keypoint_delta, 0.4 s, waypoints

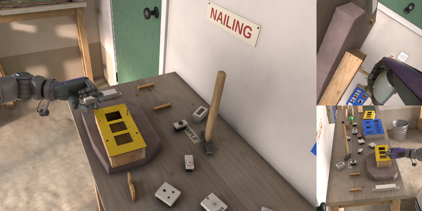R -155 470 580, 76 17 -63, 64 -5 76, 0, tips 17 42 103, 20 51 102, 5 42 113, -8 29 65, -17 31 58. Base. Camera 601, 2 62 79, 100 -3 0

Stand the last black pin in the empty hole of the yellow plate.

R506502485501499500501498500t502513491i503487489m500500500r500500499l501500501 B500500500
